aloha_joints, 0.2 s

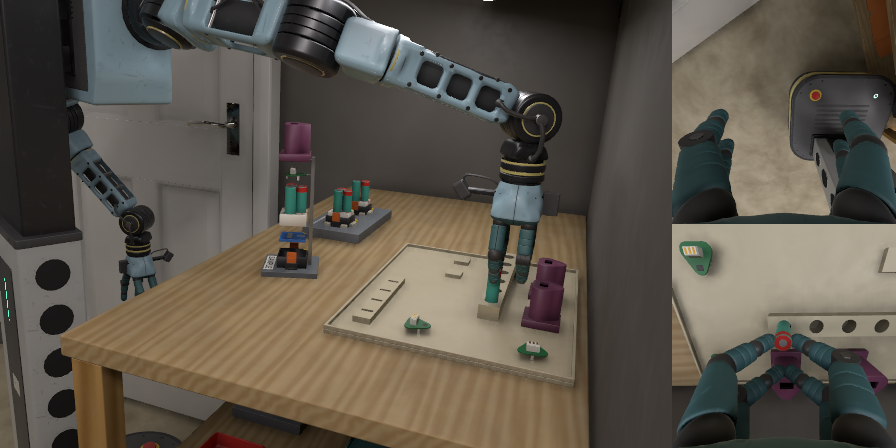R joints 59 82 -81 47 102 -71 -65, 346 -701 936, 0 0 -100, 88 47 0, 13, tips 19 -15 131, 19 14 131, -19 7 128, -19 -6 128. L joints -9 38 -56 78 -161 43 -41, 182 248 588, 0 0 -100, 0 -100 0, 112, tips 19 66 131, 19 -66 131, -19 -66 131, -19 66 131. Torso joints 791. Base. Camera -372 -1151 1224, 63 73 -27, 77 -64 5
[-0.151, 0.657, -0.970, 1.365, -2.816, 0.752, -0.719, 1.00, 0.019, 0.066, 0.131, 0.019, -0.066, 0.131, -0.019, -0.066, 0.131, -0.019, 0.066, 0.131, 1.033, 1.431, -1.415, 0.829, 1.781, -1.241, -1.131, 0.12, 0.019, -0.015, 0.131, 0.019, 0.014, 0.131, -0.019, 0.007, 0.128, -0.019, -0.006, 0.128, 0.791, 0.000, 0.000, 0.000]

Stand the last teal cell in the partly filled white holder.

[-0.151, 0.658, -0.970, 1.364, -2.815, 0.749, -0.720, 1.00, 0.019, 0.066, 0.131, 0.019, -0.066, 0.131, -0.019, -0.066, 0.131, -0.019, 0.066, 0.131, 1.115, 1.512, -1.358, 0.951, 1.693, -1.357, -1.016, 0.00, 0.019, -0.005, 0.127, 0.019, -0.003, 0.124, -0.019, -0.001, 0.124, -0.019, 0.000, 0.125, 0.791, 0.000, 0.000, 0.001]
